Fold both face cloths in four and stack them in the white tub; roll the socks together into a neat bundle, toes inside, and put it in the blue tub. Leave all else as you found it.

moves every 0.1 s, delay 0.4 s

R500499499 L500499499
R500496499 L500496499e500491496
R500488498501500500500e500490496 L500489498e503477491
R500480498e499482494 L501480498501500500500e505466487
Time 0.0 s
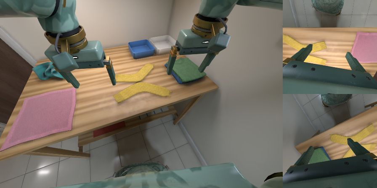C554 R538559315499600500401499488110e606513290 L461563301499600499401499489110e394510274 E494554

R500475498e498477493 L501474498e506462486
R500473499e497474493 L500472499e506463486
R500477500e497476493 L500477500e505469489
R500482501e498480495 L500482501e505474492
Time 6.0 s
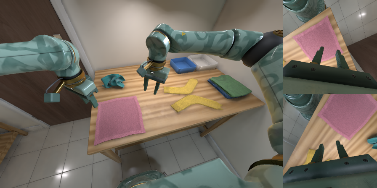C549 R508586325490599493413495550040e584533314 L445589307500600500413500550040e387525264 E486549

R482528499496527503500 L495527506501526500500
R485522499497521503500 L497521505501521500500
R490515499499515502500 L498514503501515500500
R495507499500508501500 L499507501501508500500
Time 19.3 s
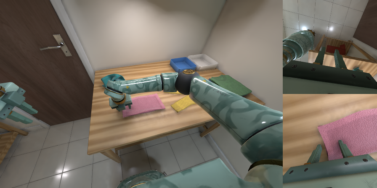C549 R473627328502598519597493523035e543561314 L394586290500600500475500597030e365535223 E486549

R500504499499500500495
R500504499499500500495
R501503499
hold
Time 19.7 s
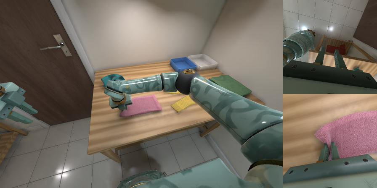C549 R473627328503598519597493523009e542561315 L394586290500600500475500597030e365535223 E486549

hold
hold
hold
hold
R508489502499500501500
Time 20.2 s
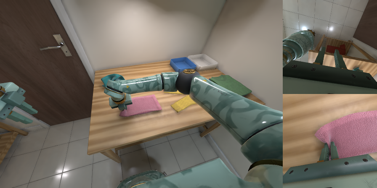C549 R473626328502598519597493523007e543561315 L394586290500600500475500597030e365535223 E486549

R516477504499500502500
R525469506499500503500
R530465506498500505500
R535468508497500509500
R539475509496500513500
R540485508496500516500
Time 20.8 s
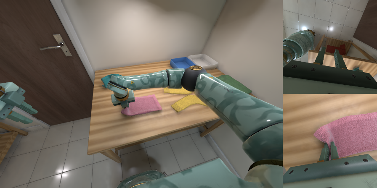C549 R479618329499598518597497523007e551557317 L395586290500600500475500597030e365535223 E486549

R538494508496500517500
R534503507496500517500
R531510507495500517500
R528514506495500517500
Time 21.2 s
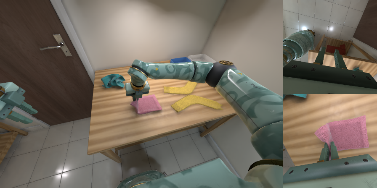C549 R495607333481597513596515523007e577555315 L394586290500600500475500597030e365535223 E486549

R525516505496500517500
R520517504497500515500
R516519503497500514500
R513520502497500513500
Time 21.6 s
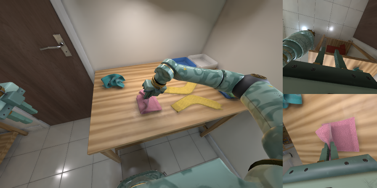C549 R509611336457590507589540521007e599563304 L394586290500600500475500597030e365535223 E486549

R512518502497500512500
R507511501498500508500
hold
R500500499
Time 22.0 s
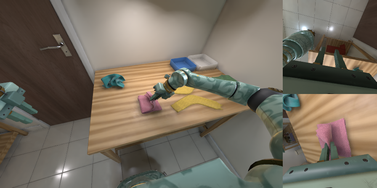C549 R516619338440580503578559519007e608568294 L394586290500600500475500597030e365535223 E486549

hold
hold
hold
R500500500500500500523
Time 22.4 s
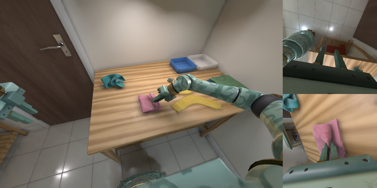C549 R518622338434575502574565518007e610570292 L395586290500600500475500597030e365535223 E486549

hold
hold
hold
R503497500500500499500
R514491502501500496500
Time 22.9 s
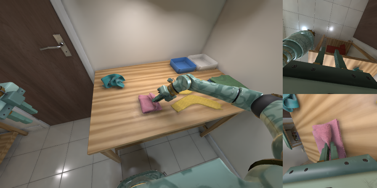C549 R518622339434575502574564518030e610570292 L395586290500600500475500597030e365535223 E486549

R524485505502500493500
R527482506503501491500
R522482505505501489500
R511487502507501486500
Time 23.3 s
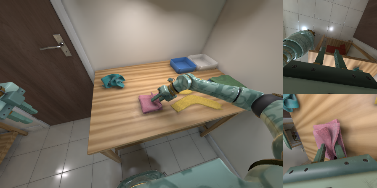C549 R521620339436577502576562518030e611568292 L395586290500600500475500597030e365535223 E486549

R501491500508502485500
R496493500508502485500
R496493499509501485500
R496493499509501486500
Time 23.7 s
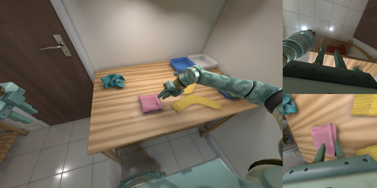C549 R529613341450586509585548521030e614561292 L394586290500600500475500597030e365535223 E486549

R497493499508502487500
R497494499506502489500
R498496500505501492500
R499498500
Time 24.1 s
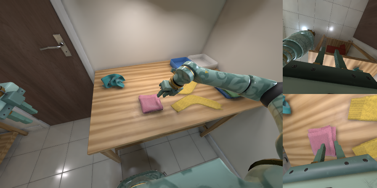C549 R528611341470593522594525524030e610559297 L394586290500600500475500597030e365535223 E486549

hold
hold
R500503499500500500530
R499513498500501500500
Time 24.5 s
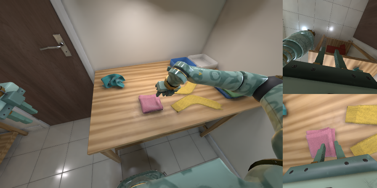C549 R527609341481594529597512523030e606557301 L395586290500600500475500597030e365535223 E486549

R498522498
R498526498500501500500
R499527498
R499525498500501500500
R498520497
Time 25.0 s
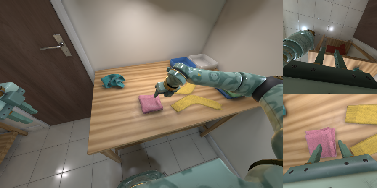C549 R526613340482594529597512522060e605560301 L395586290500600500475500597030e365535223 E486549

R499512498
R500505499
R501503500
hold
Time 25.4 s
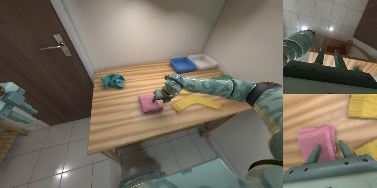C549 R526624340482594529597512521060e603565300 L394586290500600500475500597030e365535223 E486549

hold
R500502499499500500460
R501502499499500499460
R502502500500500499490
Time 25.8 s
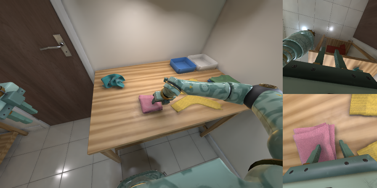C549 R525626340482594530597512521060e603566300 L394586290500600500475500597030e365535223 E486549

R502504500500501499490
R502504499500501499490
R502504499499500499493
R502504499499500499492
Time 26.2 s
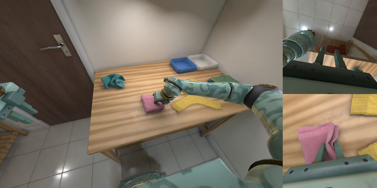C549 R525625340481594529597513521021e604566300 L395586290500600500475500597030e365535223 E486549

R502504499499500499494
R502504499500500499494
R502503500500500499495
R502504499499500499495
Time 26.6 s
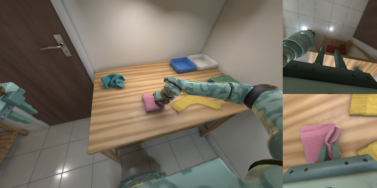C549 R525625340481594529597513521011e604566300 L395586290500600500475500597030e365535223 E486549

R502504499499501499495
hold
hold
hold
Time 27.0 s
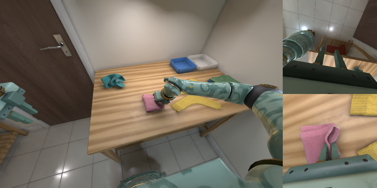C549 R525625340481594530597513521010e604566300 L395586290500600500475500597030e365535223 E486549

hold
R495490499
R489478497499500498500
R483466498
R482457498500500499500
R485452501
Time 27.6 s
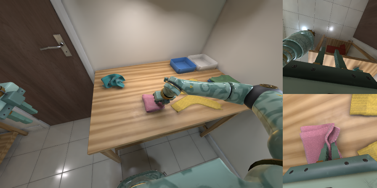C549 R525625340481594530597513521010e604566300 L395586290500600500475500597030e365535223 E486549

R488452505
R491453507
R493454507
R495461506
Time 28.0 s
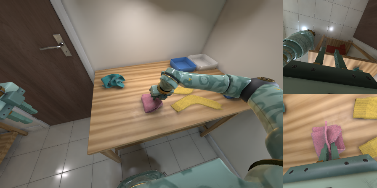C549 R518609338483594529597511521010e597558306 L395586290500600500475500597030e365535223 E486549

R496472504
R498485503
hold
hold
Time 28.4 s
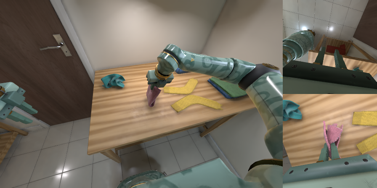C549 R514589341483594529597511521010e593549310 L395586290500600500475500597030e365535223 E486549

hold
hold
hold
hold
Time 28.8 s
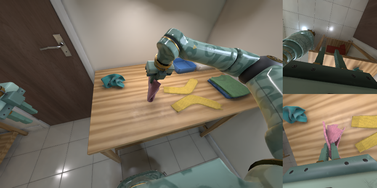C549 R514584342483594529597511521010e592547311 L395586290500600500475500597030e365535223 E486549

hold
hold
hold
hold
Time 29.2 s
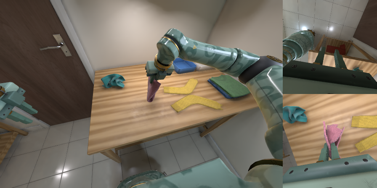C549 R514584342483594529597511521010e592547311 L395586290500600500475500597030e365535223 E486549

hold
hold
hold
hold
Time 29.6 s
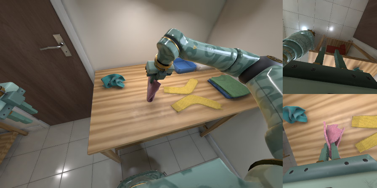C549 R514584342483594529597511521010e592547311 L394586290500600500475500597030e365535223 E486549

hold
hold
hold
hold
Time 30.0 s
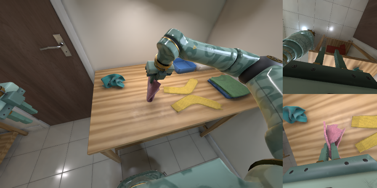C549 R514584342483594529597511521010e592547311 L394586290500600500475500597030e365535223 E486549

hold
B499498502
B498494507
B496488514
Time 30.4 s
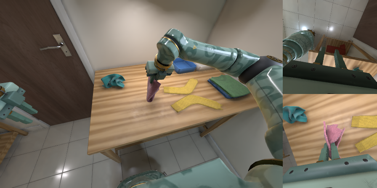C549 R514584342483594529597511521010e592547311 L394586290500600500475500597030e365535223 E486549

B494482521
B492475527
B490470533
L501499500 B488465539
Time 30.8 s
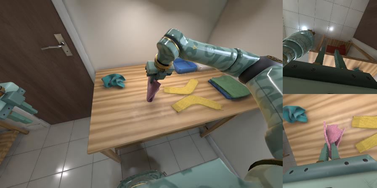C549 R514584342483594529597511521010e593547311 L395586290500600500475500597030e365535223 E486549

B487460545
B486455550
B485452554
B485449557
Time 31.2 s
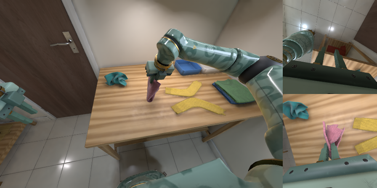C549 R514584342483594529597511520009e593547311 L395586290500600500475500597030e365535223 E486549

B484446560
B483445561
B483444562
B483444563
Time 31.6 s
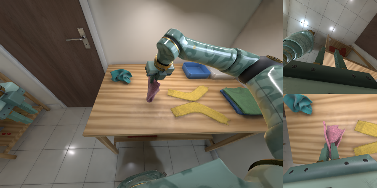C549 R514584342483594529597511520009e593547311 L395586290500600500475500597030e365535223 E486549

B483444563
B484445561
B484447559
B485449556
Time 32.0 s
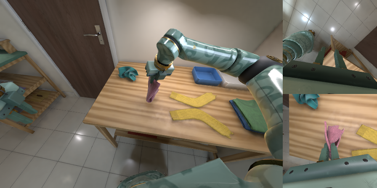C549 R514584342483594529597511520009e592547310 L394586290500600500475500597030e362535227 E486549

B486453552
B486457549
B487461544
B489466538
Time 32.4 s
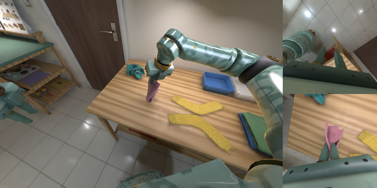C549 R514584342483594529597511520009e592547309 L394586290500600500475500597030e362535226 E486549

B491471532
B492477526
B494482520
B496489513
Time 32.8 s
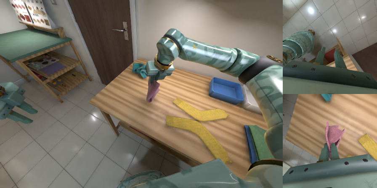C549 R514584342483594529597511520009e592547310 L394586290500600500475500597030e363535226 E486549

B498495506
hold
hold
hold
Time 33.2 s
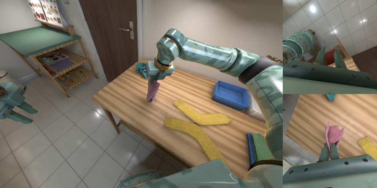C549 R514584342483594529597511520009e592547311 L394586290500600500475500597030e364535223 E486549

hold
hold
E492500
E468500
E437500
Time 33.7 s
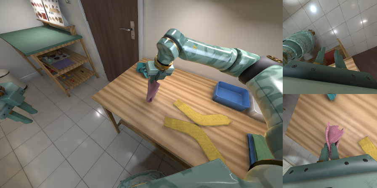C549 R514584342483594529597511520009e592547311 L394586290500600500475500597030e365535223 E486549

E414500
E411500
E431500
hold
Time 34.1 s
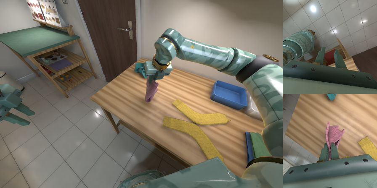C549 R506584343481594528596511527009e586547317 L390586282500600500469500595030e365535214 E482549

hold
hold
hold
hold
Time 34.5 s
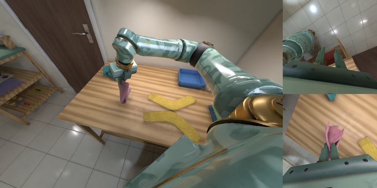C549 R469584339473594520582511556009e554547340 L379586245500600500440500580030e377535172 E463549

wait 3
R503499500
R514499505500498499500
R528499510500496497500
R543499515500494495500
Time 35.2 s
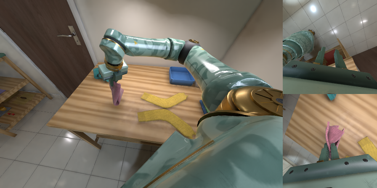C549 R463584337472594519579511561009e547547343 L378586238500600500436500576030e380535165 E460549

R553499519500493494500
R559500521500493493500
R561500521500493492500
R560499521499492492500
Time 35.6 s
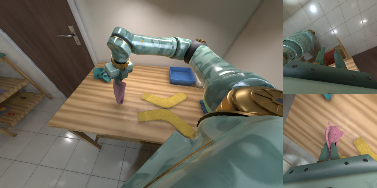C549 R474584341475595518576508565009e558545343 L378586238500600500436500576030e380535165 E460549

R560499521499492493500
R561499522500492493500
R561499522500492493500
R560499522500493493500
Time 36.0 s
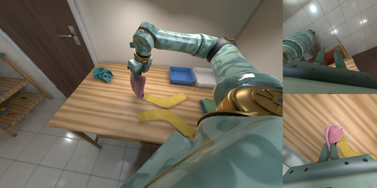C549 R499584351482597515569501573009e580542336 L378586238500600500436500576030e380535165 E460549

R560499522500493492500
R561499522500492492500
R561499522501492493500
R560499522501492493500
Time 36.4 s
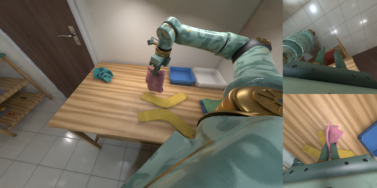C549 R525584360490599513560496580009e597540326 L378586238500600500436500576030e380535165 E460549

R560499523500492492500
R561499523500492492500
R560499523501493493500e509501490
R560498523501493493500e506501492
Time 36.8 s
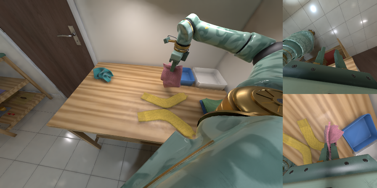C549 R551583370498599513550490586008e606539316 L378586238500600500436500576030e380535165 E460549

R560498523501492492500
R561499523500492492500
R560498523501492493500
R560498523501492493500
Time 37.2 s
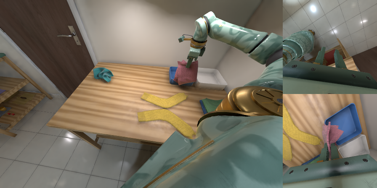C549 R577583380506599513539485591008e610538311 L378586238500600500436500576030e380535165 E460549

R560498523501492492500
R557498522501493492500
R551498521501493493500
R541498517501494494500
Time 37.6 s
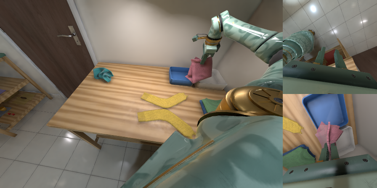C549 R603583390514598515526482595008e610537312 L378586238500600500436500576030e380535165 E460549

R529499513500496495500
R515499507500498497500
R504500503
hold
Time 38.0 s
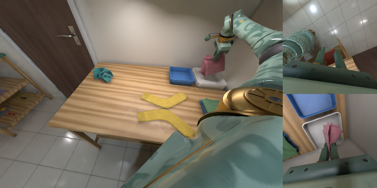C549 R625582398521596517515480597008e606538317 L378586238500600500436500576030e380535165 E460549

hold
hold
hold
hold
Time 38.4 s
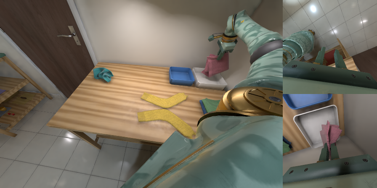C549 R629583400523596517513480597008e603539320 L378586238500600500435500576030e380535165 E460549

R499499501
hold
R500500500
hold
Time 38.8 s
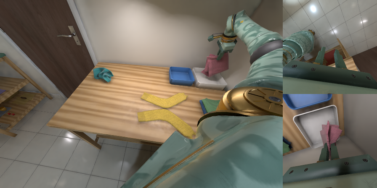C549 R629583400524596517513480597008e603539320 L378586238500600500436500576030e380535165 E460549

hold
hold
hold
hold
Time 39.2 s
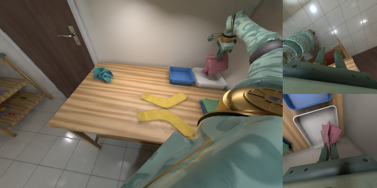C549 R629583400524596517513480597008e603539320 L378586238500600500436500576030e380535165 E460549

hold
hold
hold
hold
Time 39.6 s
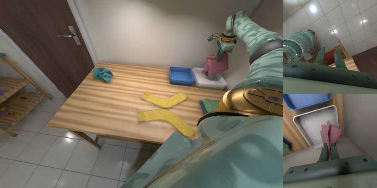C549 R629583400524596517513480597008e603539320 L378586238500600500436500576030e380535165 E460549

hold
hold
hold
hold
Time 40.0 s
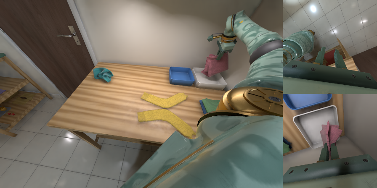C549 R629583400524596517513480597008e603539320 L378586238500600500436500576030e380535165 E460549

hold
hold
hold
hold
